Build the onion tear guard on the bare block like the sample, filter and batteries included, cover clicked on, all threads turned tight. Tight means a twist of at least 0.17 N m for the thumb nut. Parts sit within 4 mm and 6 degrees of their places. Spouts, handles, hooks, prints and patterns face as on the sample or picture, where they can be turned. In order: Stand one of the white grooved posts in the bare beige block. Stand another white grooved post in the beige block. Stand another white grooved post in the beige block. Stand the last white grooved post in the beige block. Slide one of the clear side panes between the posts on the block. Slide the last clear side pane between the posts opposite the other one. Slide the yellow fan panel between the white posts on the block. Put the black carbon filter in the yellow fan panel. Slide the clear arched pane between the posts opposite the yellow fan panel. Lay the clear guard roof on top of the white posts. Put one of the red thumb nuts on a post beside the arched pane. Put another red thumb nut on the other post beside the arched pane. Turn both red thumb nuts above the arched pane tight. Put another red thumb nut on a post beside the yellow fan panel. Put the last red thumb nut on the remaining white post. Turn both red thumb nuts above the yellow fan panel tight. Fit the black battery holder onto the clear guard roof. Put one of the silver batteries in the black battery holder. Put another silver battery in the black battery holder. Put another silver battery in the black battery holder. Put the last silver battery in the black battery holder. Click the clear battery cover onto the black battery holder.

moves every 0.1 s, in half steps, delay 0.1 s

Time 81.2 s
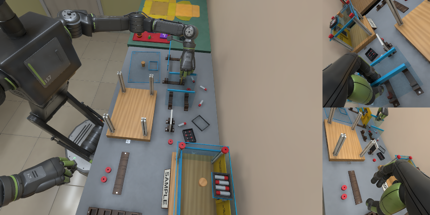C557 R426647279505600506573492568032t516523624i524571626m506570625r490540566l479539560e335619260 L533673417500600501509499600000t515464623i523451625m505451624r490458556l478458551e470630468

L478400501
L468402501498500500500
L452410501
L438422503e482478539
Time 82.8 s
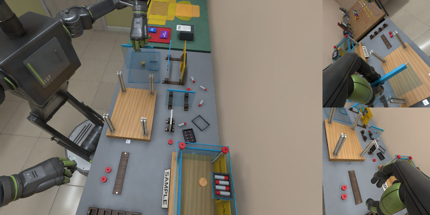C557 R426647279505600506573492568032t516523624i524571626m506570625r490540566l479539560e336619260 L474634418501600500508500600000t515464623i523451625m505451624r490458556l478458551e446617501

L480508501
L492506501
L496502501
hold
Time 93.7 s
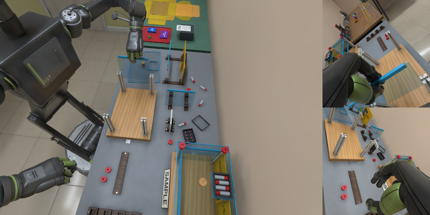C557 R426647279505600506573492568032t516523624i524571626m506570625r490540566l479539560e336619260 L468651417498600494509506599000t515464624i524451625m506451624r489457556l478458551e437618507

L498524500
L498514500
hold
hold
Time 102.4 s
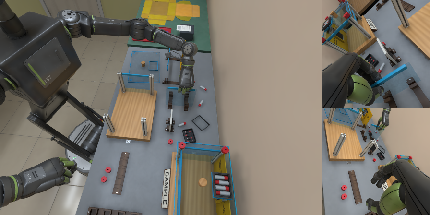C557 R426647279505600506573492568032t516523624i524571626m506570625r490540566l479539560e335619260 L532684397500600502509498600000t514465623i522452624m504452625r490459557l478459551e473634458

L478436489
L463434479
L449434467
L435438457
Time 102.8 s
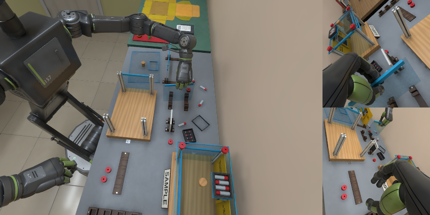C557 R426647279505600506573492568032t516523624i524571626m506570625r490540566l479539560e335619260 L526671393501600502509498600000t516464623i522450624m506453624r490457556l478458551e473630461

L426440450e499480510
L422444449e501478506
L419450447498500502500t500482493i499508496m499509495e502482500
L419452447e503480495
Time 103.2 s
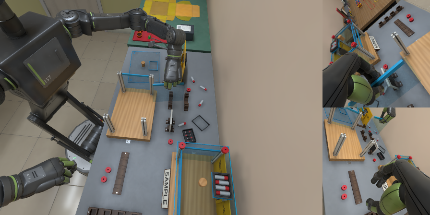C557 R426647279505600506573492568032t516523624i524571626m506570625r490540566l479539560e335619260 L510659382501600502509498600000t516464623i522450624m506453624r490457556l478458551e472625464

L419450445
L417450446498500500500i498506497
L417450446
L419450447
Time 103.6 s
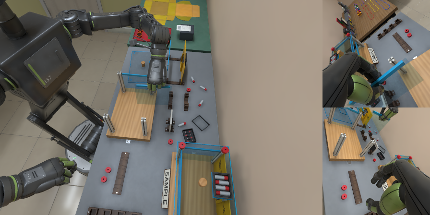C557 R426647279505600506573492568032t516523624i524571626m506570625r490540566l479539560e335619260 L495650372500600502509498600000t516464623i524451624m507452625r490457556l478458551e474621462

L417452448498500502500
L417456448
L422460449498500500500e509472452
L428470454e506470459
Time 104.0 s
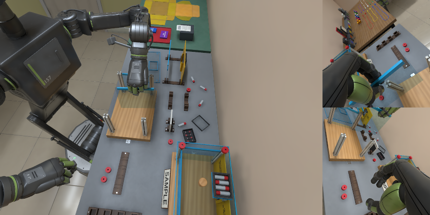C557 R426647279505600506573492568032t516523624i524571626m506570625r490540566l479539560e335619260 L476640358500600501509499600000t516464623i523450624m507452625r490457556l478458551e476616454

Re500498498 L438480461
L453492473
L469496482498500500500
L483506492
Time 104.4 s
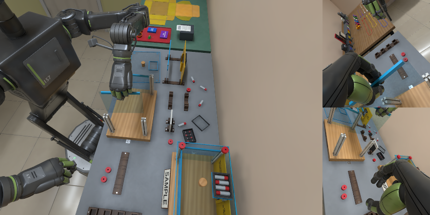C557 R426647279505600506573492568032t516523624i524571626m506570625r490540566l479539560e335619260 L464636350500600501509499600000t516464623i523450624m507452625r490457556l478458551e477611445

L491502497
L496500501
hold
hold
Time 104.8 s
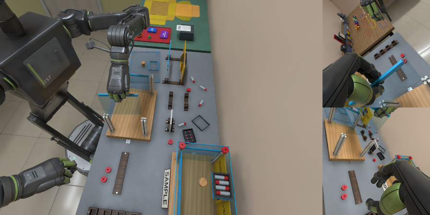C557 R426647279505600506573492568032t516523624i524571626m506570625r490540566l479539560e335619260 L462637349500600500509500600000t516464623i523450624m507452625r490457556l478458551e477611444

R498498502
hold
L498498502498502500500
L498500500500504500500
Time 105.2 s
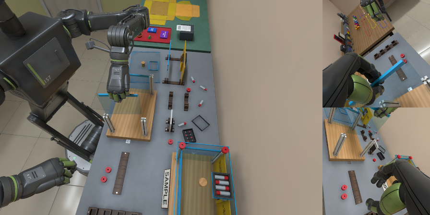C557 R426648279505600506573492568032t516523624i524571626m506570625r490540566l479539560e335619260 L462637349500600500509500600000t516464623i523450624m507452625r490457556l478458551e477611444

L498504498500506500500
L497508494500510500500
L497508492500510500500
L497508492500510500500i498506498m498510494
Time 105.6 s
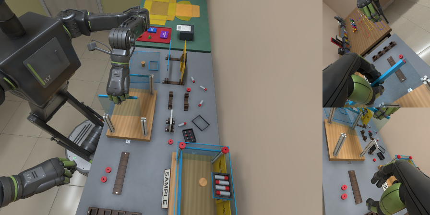C557 R426648279505600506573492568032t516523624i524571626m506570625r490540566l479539560e335619260 L462639347500600500514500599000t516464623i523450624m507452625r490457556l478458551e477612443

L497506496500508500500
L498502500
L498498502498502498500
hold
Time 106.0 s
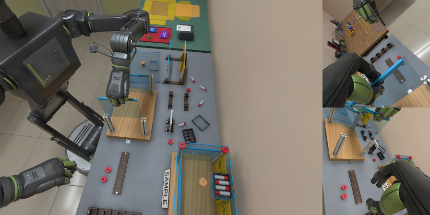C557 R426648279505600506573492568032t516523624i524571626m506570625r490540566l479539560e335619260 L462640346499600500519500598000t516464623i523450625m508453625r490457556l478458551e477614441

hold
hold
hold
hold
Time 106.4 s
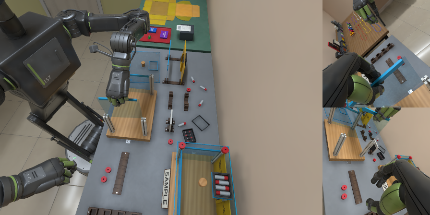C557 R426648279505600506573492568032t516523624i524571626m506570625r490540566l479539560e335619260 L462640346500600499519501598000t516464623i523450625m508453625r490457556l478458551e477614441

L498496502500502502500
hold
L499498504500504502500
L499498504500504502500
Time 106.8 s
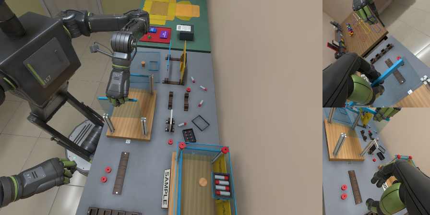C557 R426648279505600506573492568032t516523624i524571626m506570625r490540566l479539560e335619260 L462640346499600500520500598000t516464623i523450625m508453625r490457556l478458551e477614441

L499496504501504504500
L498496502500504502500
hold
hold
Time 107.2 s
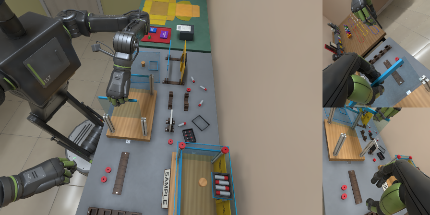C557 R426648279505600506573492568032t516523624i524571626m506570625r490540566l479539560e335619260 L462640346497600500523501597000t516464623i523450625m508453625r490457556l478458551e477615440

hold
hold
Lm497511493
L499498506
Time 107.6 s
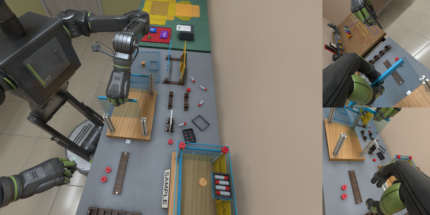C557 R426648279505600506573492568032t516523624i524571626m506570625r490540566l479539560e335619260 L462640346497600500524500597000t516464623i523450625m508453625r490457556l478458551e477615440

hold
hold
hold
L498496502500500502500
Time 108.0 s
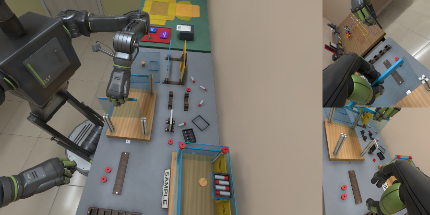C557 R426648279505600506573492568032t516523624i524571626m506570625r490540566l479539560e335619260 L462640346498600500523500597000t516464623i523450625m506453624r490457556l478458551e477615441

L498496502500502502500
hold
L500498502500502502500
L500498502500504502500
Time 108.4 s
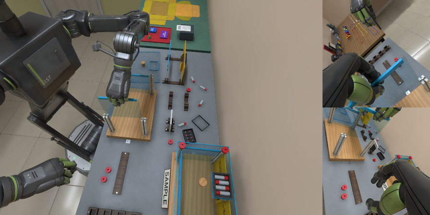C557 R426648279505600506573492568032t516523624i524571626m506570625r490540566l479539560e335619260 L462640346496600500525500597000t516464623i523450625m506453624r490457556l478458551e477615440

L499496504500504502500
L499496504500502502500
Lt499483493i499506497m499510494
hold
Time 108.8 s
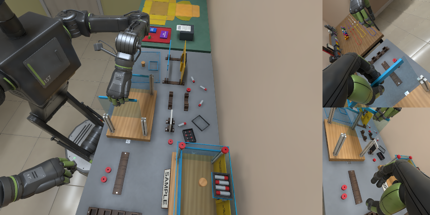C557 R426648279505600506573492568032t516523624i524571626m506570625r490540566l479539560e335619260 L462640346495600501526500596000t516464623i523450625m506453624r490457556l478458551e477615440

hold
hold
hold
hold
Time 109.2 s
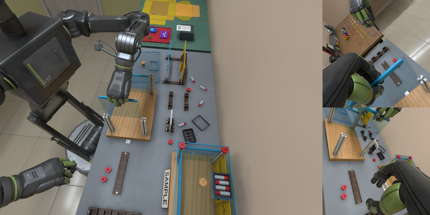C557 R426648279505600506573492568032t516523624i524571626m506570625r490540566l479539560e335619260 L462640346495600501526501596000t515464623i523450624m504453624r490457556l478458551e477615440

L498498502498500500500
hold
L498498502
hold
hold
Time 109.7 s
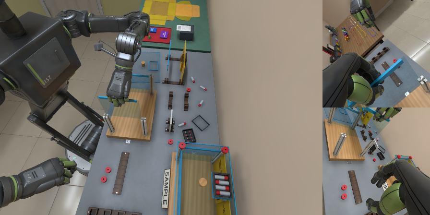C557 R426648279505600506573492568032t516523624i524571626m506570625r490540566l479539560e335619260 L462640346494600500526501596000t515464623i523450624m504453624r490457556l478458551e477616440

Lt498483494
L498496502
hold
hold
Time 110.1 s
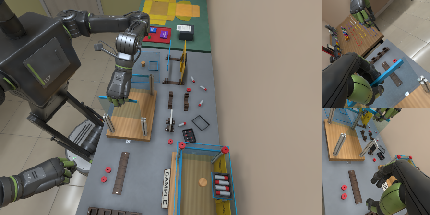C557 R426648279505600506573492568032t516523624i524571626m506570625r490540566l479539560e335619260 L462640346494600500526501596000t515464623i523450624m504453624r490457556l478458551e477616440

hold
L496498503500498500500
hold
L498500502500498498500
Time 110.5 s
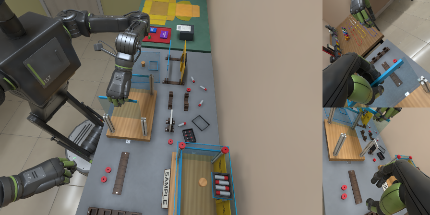C557 R426648279505600506573492568032t516523624i524571626m506570625r490540566l479539560e335619260 L462640346494600500526501597000t515464623i523450624m504453624r490457556l478458551e477616440

L499502504498498498500
L499506504
L499506504500498500500
L498506502
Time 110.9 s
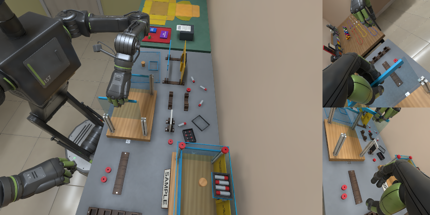C557 R426648279505600506573492568032t516523624i524571626m506570625r490540566l479539560e335619260 L461641346495600499525502597000t515464623i523450624m504453624r490457556l478458551e477616440

hold
L498500502
hold
hold
hold
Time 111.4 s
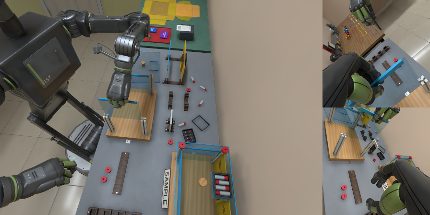C557 R426648279505600506573492568032t516523624i524571626m506570625r490540566l479539560e335619260 L461642346495600500524501597000t515464623i523450624m504453624r490457556l478458551e477617440

L499518504
L499540506498500498500
L499558508496500499500
L499564508
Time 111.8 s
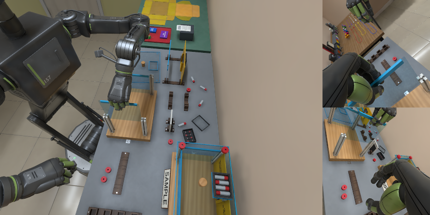C557 R426648279505600506573492568032t516523624i524571626m506570625r490540566l479539560e335619260 L462648346496600499524502597000t515464623i523450624m504453624r490457556l478458551e477619442

L499568508496500501500
L501570508496500501500
L499570508496500501500
L499568508496500501500
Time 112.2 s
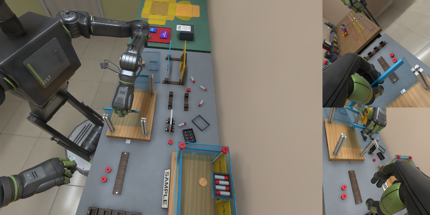C557 R426648279505600506573492568032t516523624i524571626m506570625r490540566l479539560e335619260 L462664347495600496524505597000t515464623i523450624m504453624r490457556l478458551e476629445

L499566508496500499500e492532513
L499560506496500499500e492528513
L499546506t497483493i499507497e493522507
L499530504
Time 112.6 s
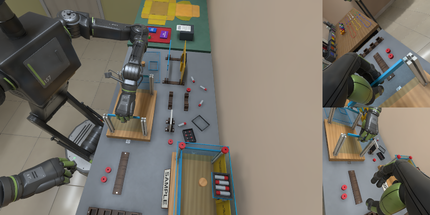C557 R426647279505600506573492568032t516523624i524571626m506570625r490540566l479539560e335619260 L462678348495600494524507597000t515464623i523450624m504453624r490457556l478458551e474636449

L501520504
L500512502
L498506502
hold
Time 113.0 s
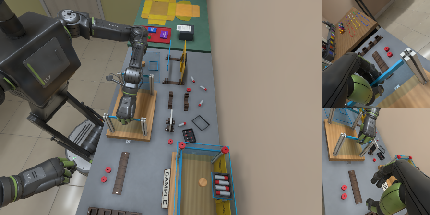C557 R426648279505600506573492568032t516523624i524571626m506570625r490540566l479539560e335619260 L462681348496600493524507597000t514464623i524450624m504453624r490457556l478458551e473639449

hold
L499504504t498487495i498505498m501509495
L499502504t499496499i499502500m501503499
Lt500501500i500499500m500499500
L499500504t500503500i501497500m499497500
Lt500504500i501494500m499495500
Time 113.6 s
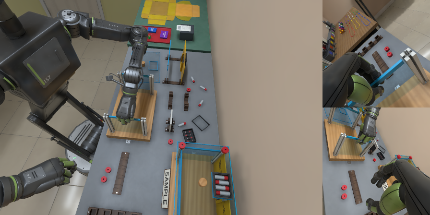C557 R426648279505600506573492568032t516523624i524571626m506570625r490540566l479539560e335619260 L462681348496600493524507597000t515466624i523450625m505452625r490457556l478458551e473639449

L499498504t500506500i501489500m500486500r500502504l500501501
Lt500503501i500491501m501488501r500501503l501502505
Lt500499501m502492501r500502507l500501504
L498496502l500501503
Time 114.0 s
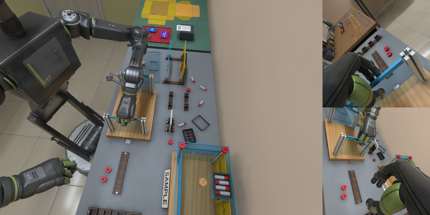C557 R426648279505600506573492568032t516523624i524571626m506570625r490540566l479539560e335619260 L462682348496600494524507597016t515471624i524440625m504440625r490459559l478460553e473639449

Lr500500504l500500502
Lm501499500r500500502
Lr500500502l501500502
L498488502
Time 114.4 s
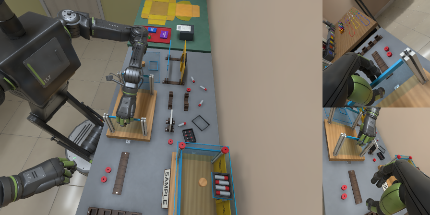C557 R426648279505600506573492568032t516523624i524571626m506570625r490540566l479539560e335619260 L462681348496600494524507597016t515469625i524438625m506438626r490459564l478460557e473639449

L498468502l500500502
L500448502r500500501
L500434502
L498436502
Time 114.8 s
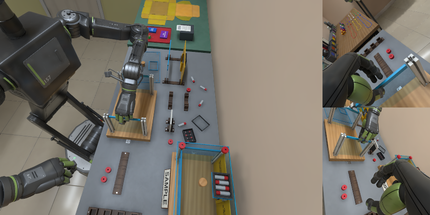C557 R426648279505600506573492568032t516523624i524571626m506570625r490540566l479539560e335619260 L462676348496600494524507597016t515469625i524438625m506437626r490460566l478460559e474636449

L496452503
L498472502
L499488504
L501494504
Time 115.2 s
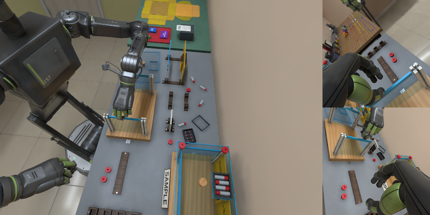C557 R426648279505600506573492568032t516523624i524571626m506570625r490540566l479539560e335619260 L462665348496600494524507597016t515469625i524438625m506437626r490460566l478460559e475631448

hold
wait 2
B500500501
B500500510
B500501526
